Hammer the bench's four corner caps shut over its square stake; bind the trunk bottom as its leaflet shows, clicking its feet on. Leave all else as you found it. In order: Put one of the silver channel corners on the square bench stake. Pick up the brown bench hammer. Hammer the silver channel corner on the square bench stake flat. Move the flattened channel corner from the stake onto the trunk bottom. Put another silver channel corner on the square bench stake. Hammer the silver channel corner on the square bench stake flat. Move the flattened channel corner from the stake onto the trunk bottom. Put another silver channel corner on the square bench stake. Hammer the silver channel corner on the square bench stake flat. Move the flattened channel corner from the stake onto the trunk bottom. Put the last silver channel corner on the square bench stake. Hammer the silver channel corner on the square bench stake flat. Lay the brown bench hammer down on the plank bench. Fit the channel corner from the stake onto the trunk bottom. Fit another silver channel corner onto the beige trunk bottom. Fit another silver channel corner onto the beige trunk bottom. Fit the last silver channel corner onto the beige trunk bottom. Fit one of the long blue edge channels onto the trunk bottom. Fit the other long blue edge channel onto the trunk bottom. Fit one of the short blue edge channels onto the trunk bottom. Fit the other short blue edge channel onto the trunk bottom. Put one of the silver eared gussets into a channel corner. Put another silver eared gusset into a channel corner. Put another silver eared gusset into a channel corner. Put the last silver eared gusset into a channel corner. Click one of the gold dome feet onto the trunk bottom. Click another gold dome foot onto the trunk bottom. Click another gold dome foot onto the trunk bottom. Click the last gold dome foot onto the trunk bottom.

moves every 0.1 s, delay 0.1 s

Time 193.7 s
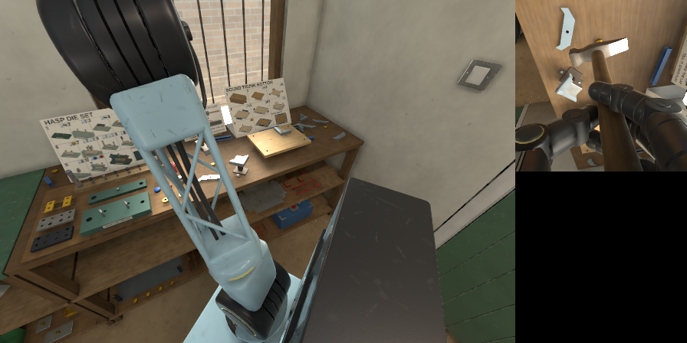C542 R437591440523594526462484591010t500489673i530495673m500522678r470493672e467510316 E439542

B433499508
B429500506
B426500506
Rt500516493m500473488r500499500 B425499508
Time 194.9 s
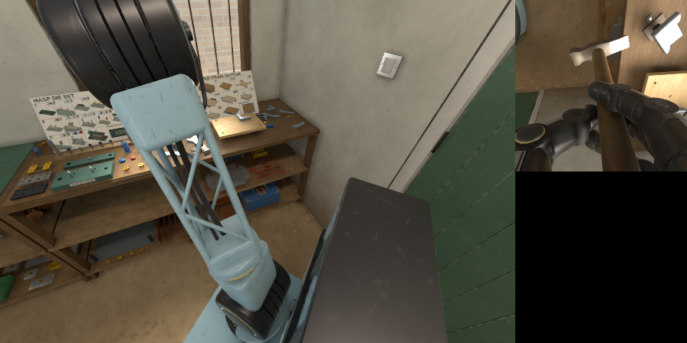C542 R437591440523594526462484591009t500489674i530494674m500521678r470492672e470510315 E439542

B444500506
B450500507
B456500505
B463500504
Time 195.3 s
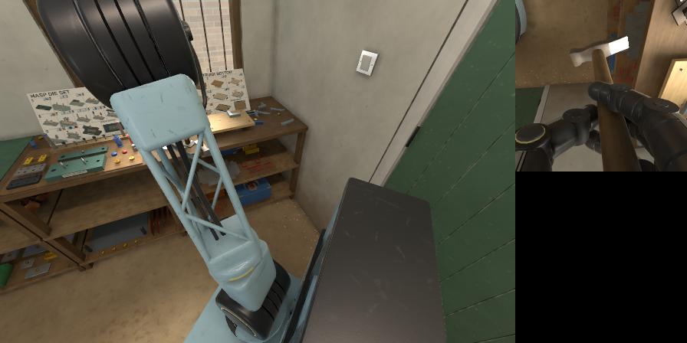C542 R437591440523594526462484591009t500489674i530495674m500521678r470492672e467510317 E439542

R500498500 B470500503
B478500503
B485500502
Rt500516493m500471487
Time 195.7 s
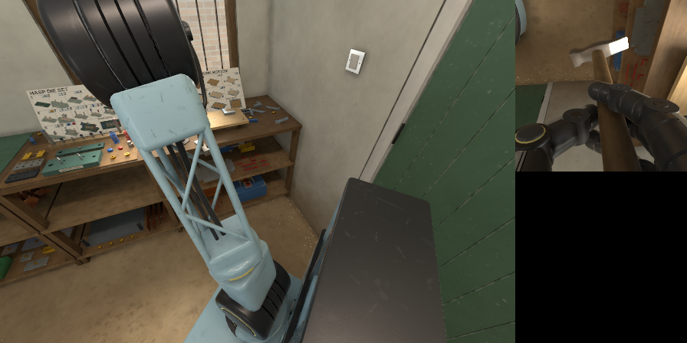C542 R437591440523594526462484591009t500489674i530495674m500521678r470492672e467510317 E439542

hold
hold
hold
hold
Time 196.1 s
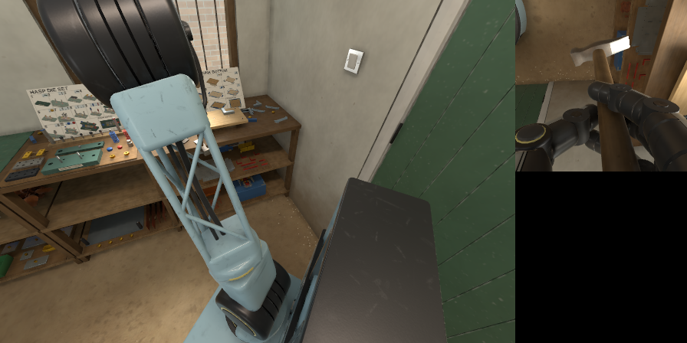C542 R437591440523594526462484591009t500489675i530495674m500521679r470492672e467510317 E439542

hold
hold
R499498499
R497498498 B500500498
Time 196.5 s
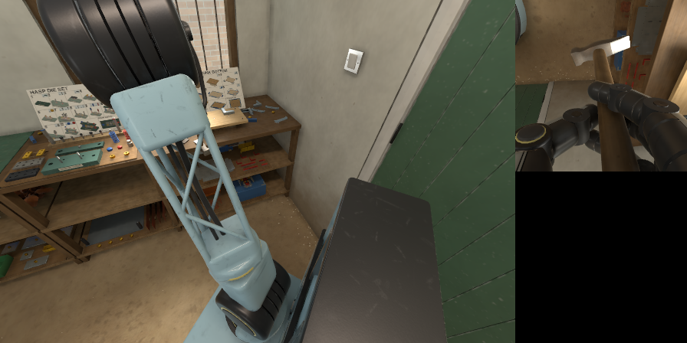C542 R437591440523594526462484591009t500489675i530495674m500521679r470492672e467510317 E439542

B500500496
R497498498500499500500i500502502m500470486r500499500 B500500495
R497498498 B500500493
R495498497 B500500492
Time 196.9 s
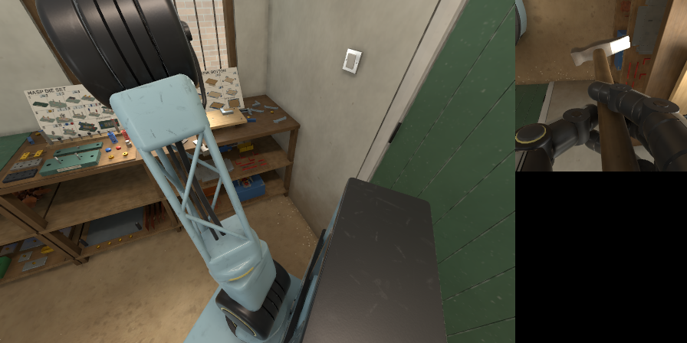C542 R436591439523594526462484591009t500489675i530495675m500521679r470492672e467510316 E439542

R494498497500499501500 B500500490
R492498496500498501500 B500500489
R490498495 B500500487
R489498494501498500500 B500500486
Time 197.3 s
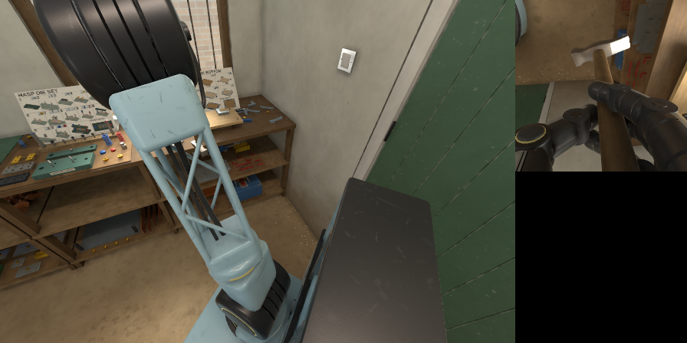C542 R434591438522594526460484590009t500489675i530494675m500521679r470491672e467510316 E439542

R487498493501497500500 B500500485
R486498491500497500500 B500500483
R484498490500497500500 B500500482
R483498491500497500500 B500500481
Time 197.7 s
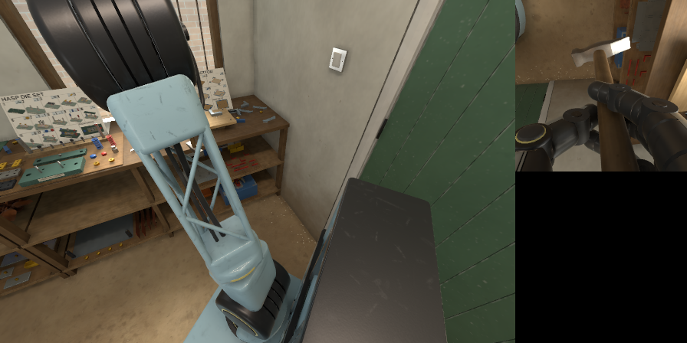C542 R428591435521594528456484589009t500488675i530494675m500521679r470491672e467510314 E439542

R482498490500497501500 B500500480
R481498488500496501500 B500500479
R480498487500496501500 B500500478
R479498486500496500500 B500500477
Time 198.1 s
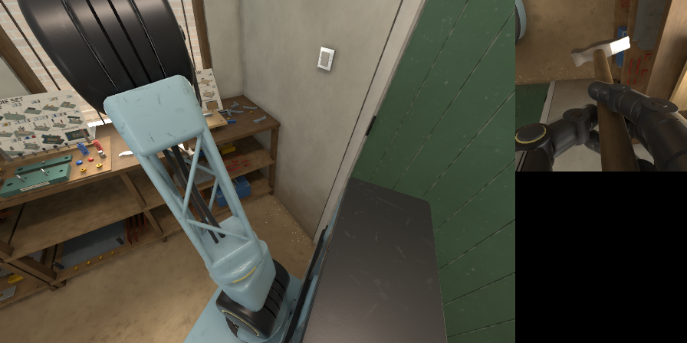C542 R420591430519594529452484586009t500488675i530494675m500521679r470491672e466509313 E439542

R478498486500496500500 B500500477
R478498485500495500500 B500500476
R478498483500495501500 B500500475
R477498483500495501500 B500500474
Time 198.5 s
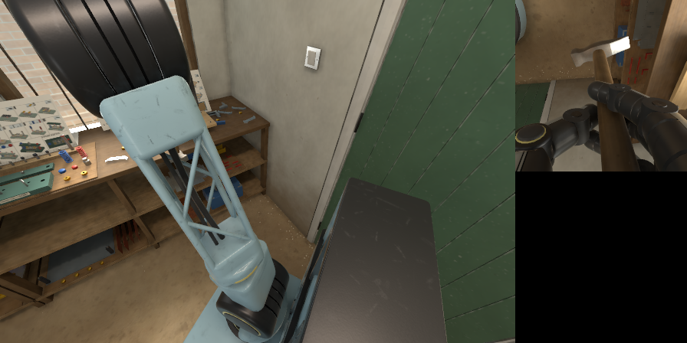C542 R411591424518594530447484583009t500488675i530494675m500521679r470491672e466509311 E439542

R476498482500495501500 B500500475
R476498481500495500500 B500500475
R476498480500495500500 B500500474
R476498480500495500500 B500500473
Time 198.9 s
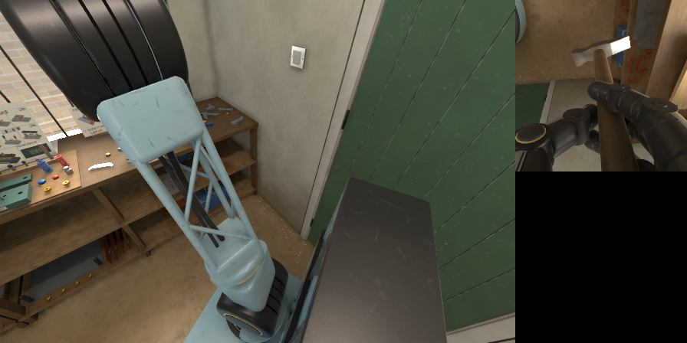C542 R403591418516594531442484579009t500488675i530494675m500521679r470491672e465509309 E439542

R478498480500495501500 B500500474
R478498479500495501500 B500500474
R477498477500495500500 B500500474
R477499477500495500500 B500500474
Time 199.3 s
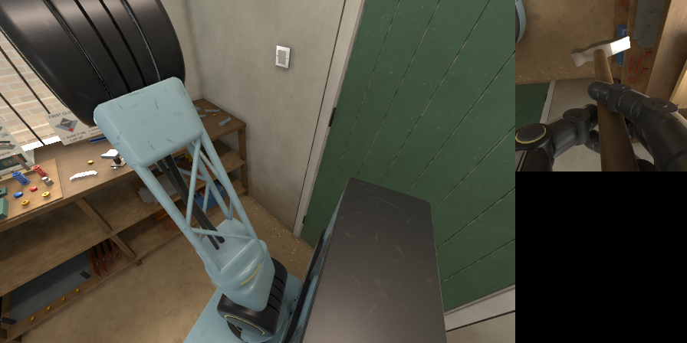C542 R392591408513594532435483574009t500488675i530494675m500521679r470491672e465509306 E439542

R478499478500495500500 B500500475
R479498478499495501500 B500500476
R479498477499495501500 B500500476
R481498477500495501500 B500500476
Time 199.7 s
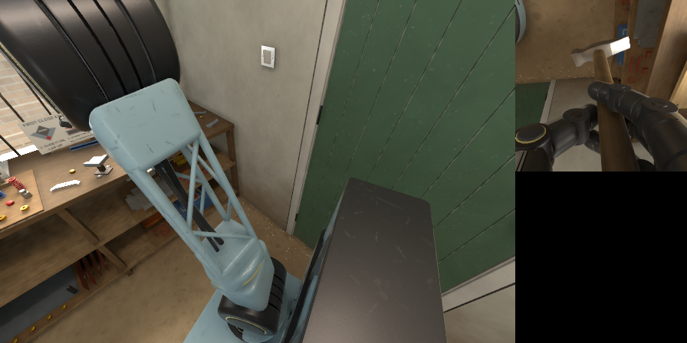C542 R384591400511594533431484570009t500488675i530494675m500521679r470491672e464509304 E439542

R482498478500495500500 B500500477
R482498478500495500500 B500500479
R482498478500496500500 B500500480
R484498478500496501500 B500500480
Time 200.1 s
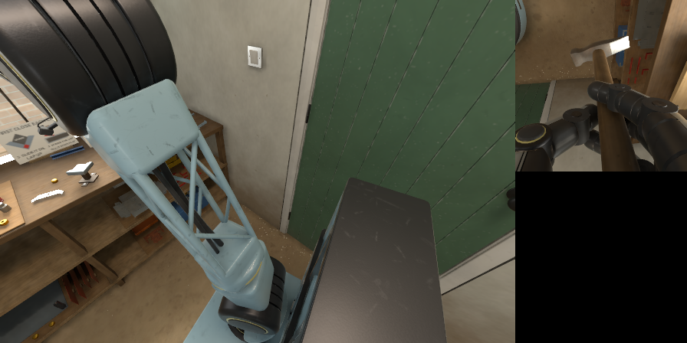C542 R375592389509594533425484565009t500488675i530494675m500521679r470491672e464509302 E439542

R486498480500496501500 B500500481
R487498481500496500500 B500500482
R487498481500496500500 B500500484
R488498482500496500500 B500500485
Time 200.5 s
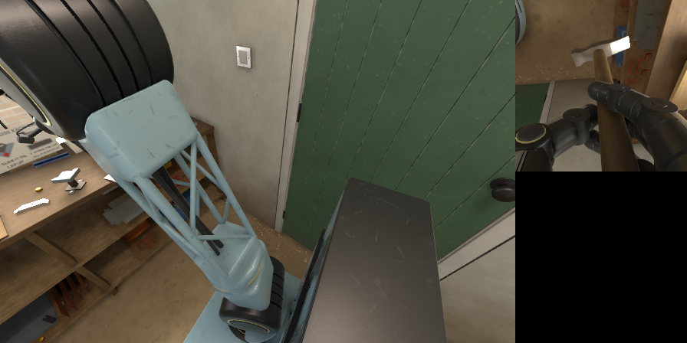C542 R369591381507594534422484560009t500488675i530494675m500521679r470491672e463509300 E439542

R489498483499497501500 B500500486
R490498484499497501500 B500500488
R491498485500497500500t500515493i500503501 B500500490
R492498487500497500500 B500500491
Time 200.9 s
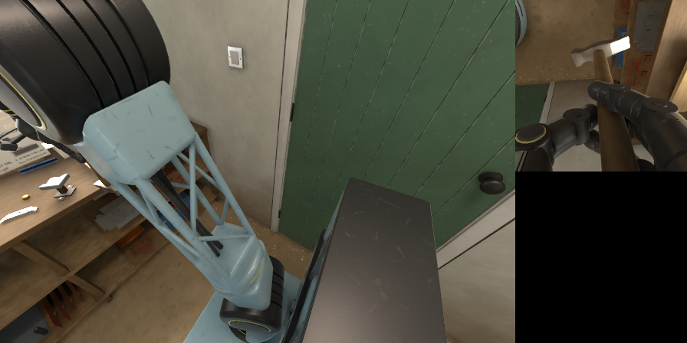C542 R365591375505594534419484557009t500488675i530494675m500521679r470491672e463509299 E439542

R493498489 B500500492
R495498490500498501500 B500500493
R495498491 B500500495
R496498492
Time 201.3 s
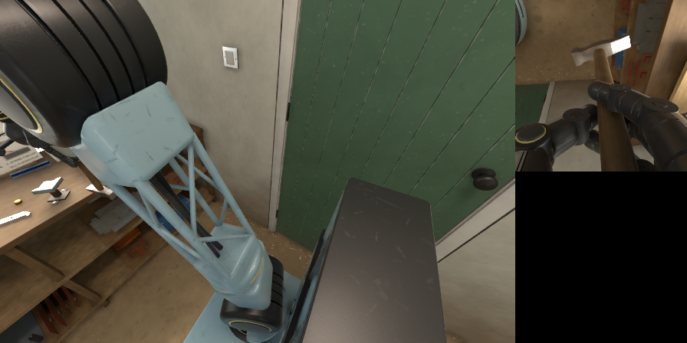C542 R362591370504594534417484554009t500488675i530494675m500521679r470491672e463509298 E439542

R497498494500499500500
R498498495
R499498497
R499498498
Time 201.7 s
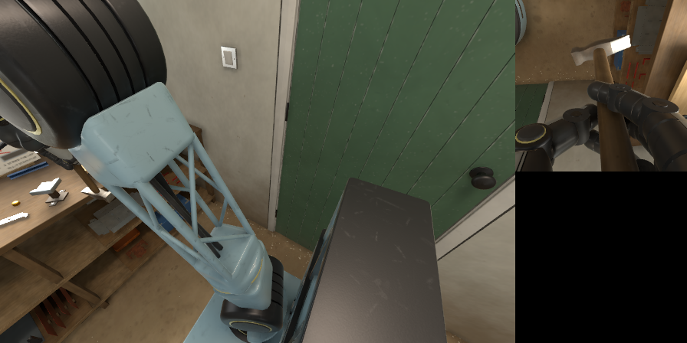C542 R361591367504594534417484553009t500488675i530494675m500521679r470491672e463509297 E439542

hold
hold
hold
hold
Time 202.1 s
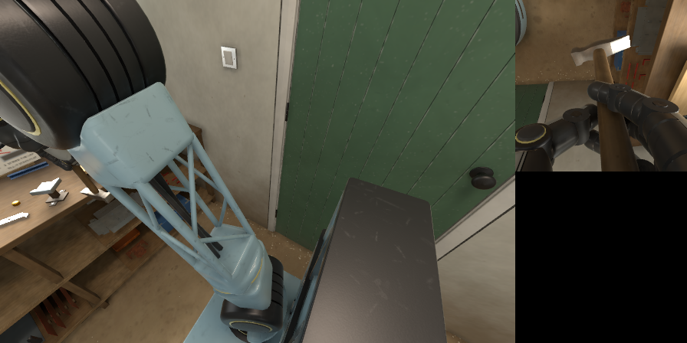C542 R361591367504594534417484553009t500488675i530494675m500521679r470491672e463509297 E439542

E513498
E540493
E575487
E608481
E629477
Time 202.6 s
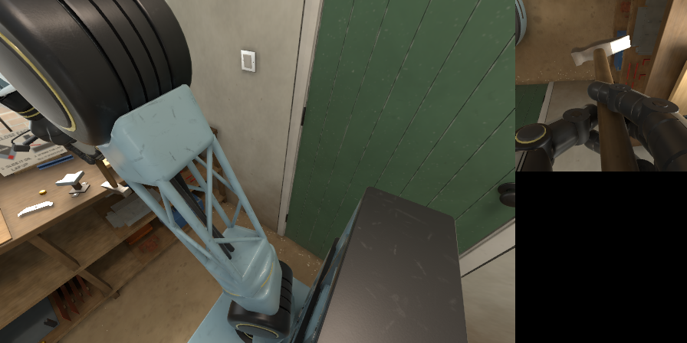C540 R387592390510594533427484567009t500488675i530494675m500521679r470491672e475509303 E449541

E634476
E622477
E595482
E558489
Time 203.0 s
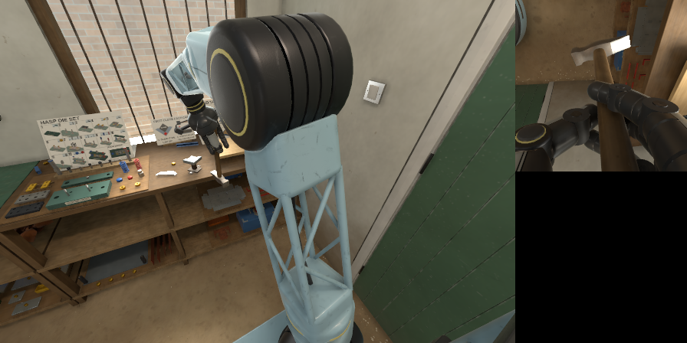C535 R484594425525594524472484595009t500488675i530494675m500521679r470491672e515511306 E480535

hold
hold
Ri500504502
hold
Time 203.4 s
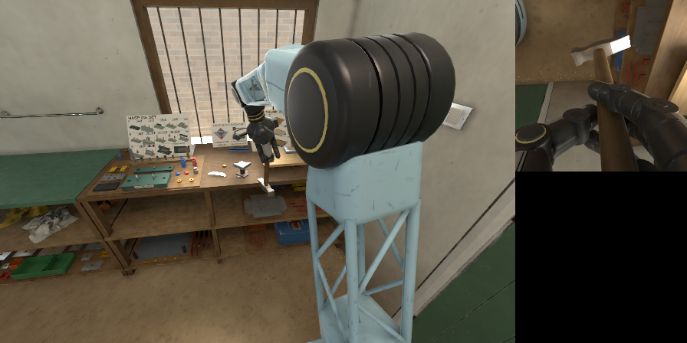C533 R513594426528594520486484598009t500488675i530494675m500521679r470491672e526512303 E488533

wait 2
R495498507503498502500
R490498516507496503500
R485498525510493505500
R481498531512491506500
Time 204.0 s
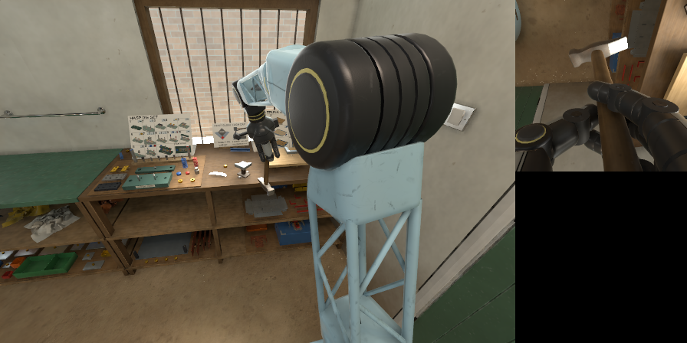C533 R511594429526593524484480597009t500489675i530494675m500521679r470491672e526512303 E488533

R476496538516487507500
R472495543519485507500
R469494544521487508500
R469494542521490509500i500505503r500499500
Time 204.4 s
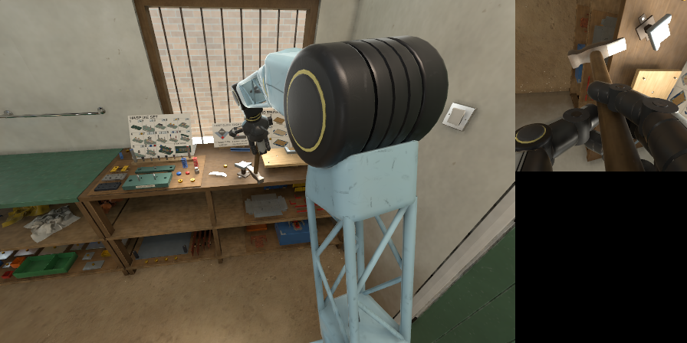C533 R499593447511587548470457585009t500489675i530494675m500521679r470491672e526513306 E488533

R472493536519493510500
R477492528517495510500
R483493520513496508500
R488495514510497506500
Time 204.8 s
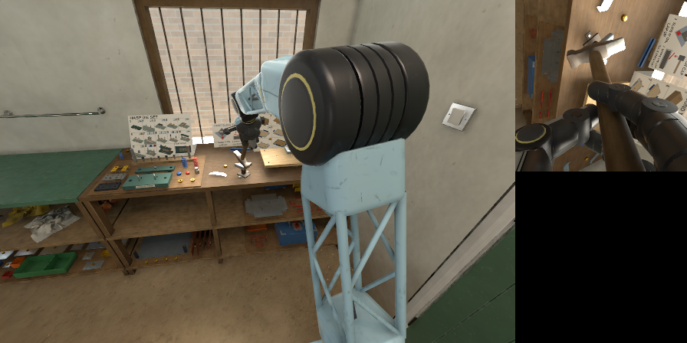C533 R488591461496575566470436570009t500489675i530494675m500521679r470491672e525514308 E488533

R494496507
R498497502504499502500
Rr500499499
R500498499503500502500
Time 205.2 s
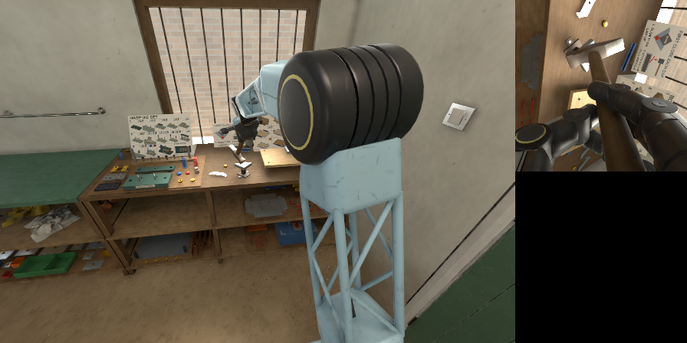C533 R486591464493571570470431566009t500488675i530494675m500521679r470491672e525514308 E488533

hold
hold
hold
R500498501502500501500
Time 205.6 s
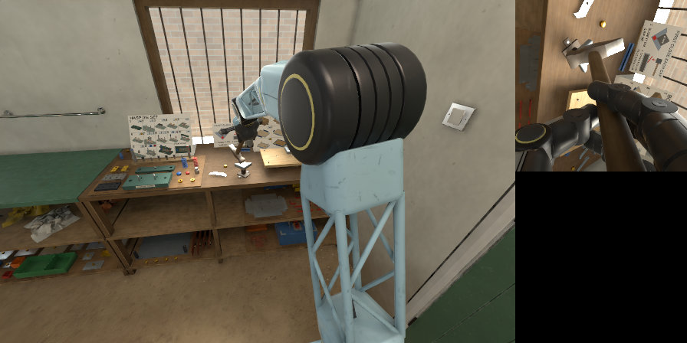C533 R486591464492570571471430566009t500488675i530494675m500521679r470490671e525513308 E488533

R498499502503500502500
R495500505505499503500
R492501508506498505500
R491501510508498506500
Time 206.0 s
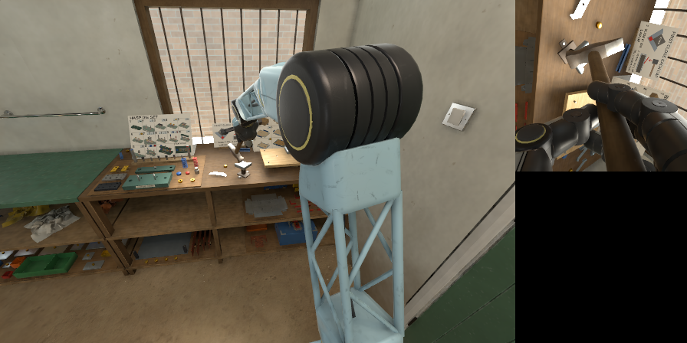C533 R484591466489567573472427563009t500488675i530494675m500521679r470490671e524514309 E488533

R490502512509499506500
R487502513510498507500
R486502514511498508500
R487501515512498509500
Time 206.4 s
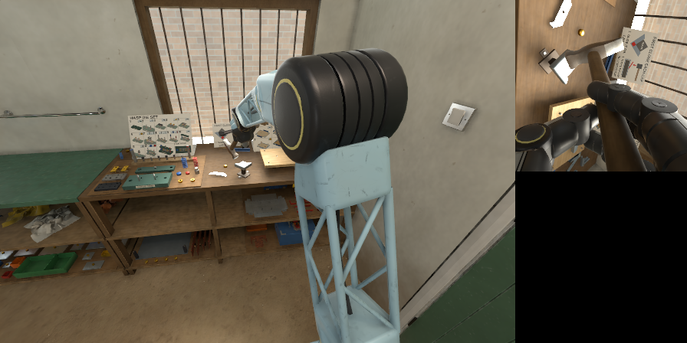C533 R478593472482558580477419554009t500488675i530494675m500520678r470490671e522515312 E488533

R487500514513498509500
R488499513513498510500
R489499512513498510500
R490498510513498509500e496505510
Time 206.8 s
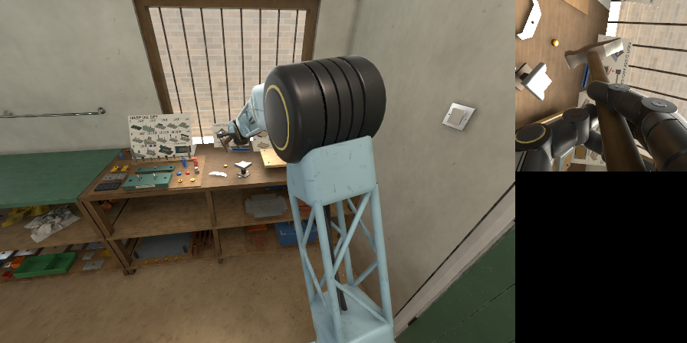C533 R473593478474543587486410540009t500488675i530493675m500520678r470490671e520517315 E488533

R492498509513499509500
R495496507512499508500
R495496505512499508500t500517493i500508504r500498499
R496496504511499507500
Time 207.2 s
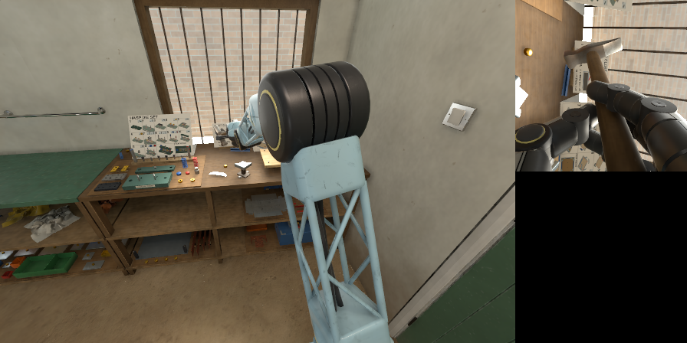C533 R470592481470528591494404527009t500488675i530493675m500520678r470490671e518519319 E488533

R497496503509499506500
R498497502507500505500
R500498501506500505500
R500498500
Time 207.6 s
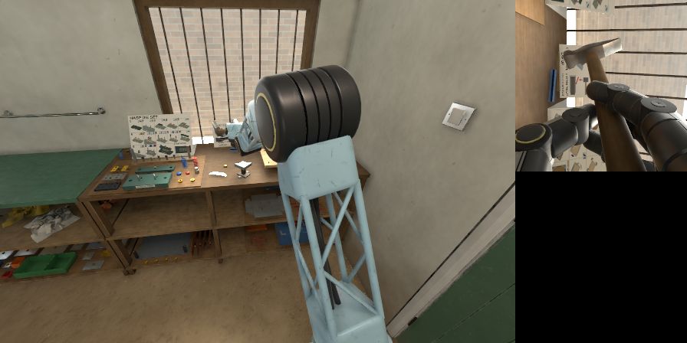C533 R469591482468519593499402520009t500487675i530493674m500519678r470489671e517520321 E488533

hold
hold
hold
hold
R504505502508500505500
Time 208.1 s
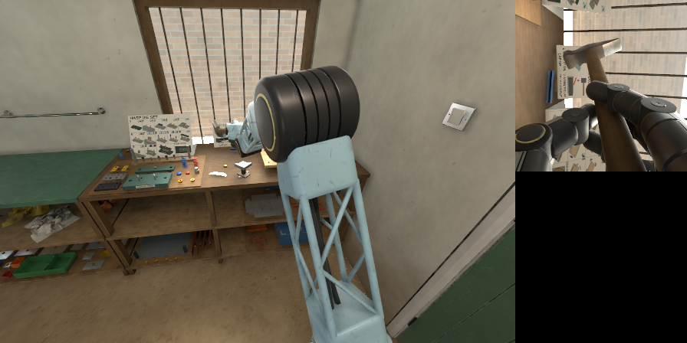C533 R469591482468518593500402519009t500487675i530493674m500519678r470489671e517520321 E488533

R509513503512500509500
R515524502515501512500
R519527497516501512500
R523533491516502512500
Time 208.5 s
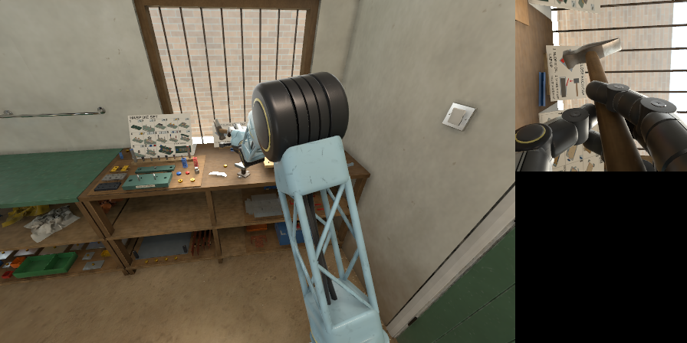C533 R472596483467505594508401509009t500487675i530493674m500519678r470489671e515524326 E488533

R528538487515503511500
R533544480514504510500
R535546475513505509500
R534544474511505508500
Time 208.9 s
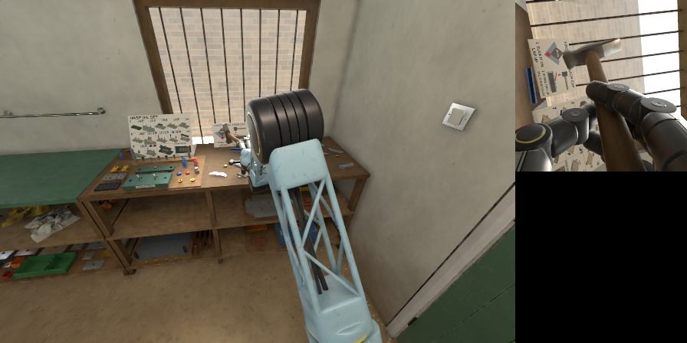C533 R483611477471485595521403491009t500487675i530493674m500519678r470489671e512532339 E488533

R530537475510505506500t500518492i500510505m500474487
R522528479508504505500
R515519485506503504500
R508509493
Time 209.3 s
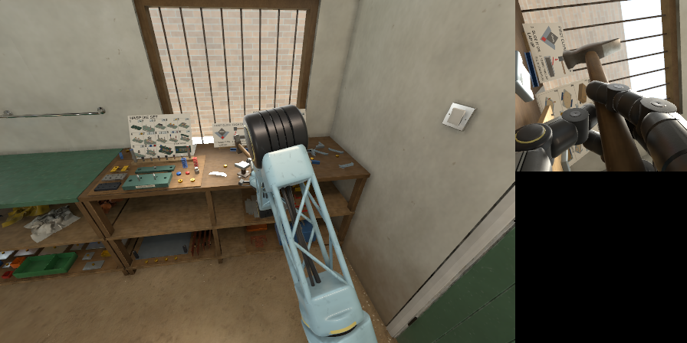C533 R496627467479474594527406480009t500487675i530492674m500519678r470489671e510542350 E488533

R503502498
hold
hold
R502488496506500504500
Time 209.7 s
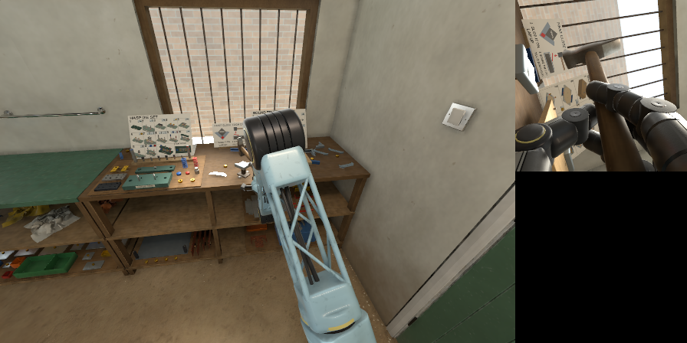C533 R498629465480473594527406478009t500487675i530493674m500519678r470489671e510543352 E488533

R505475492510499505500
R508460487515498507500e503495497
R510451483519498509500e503494496
R511441480522497511500
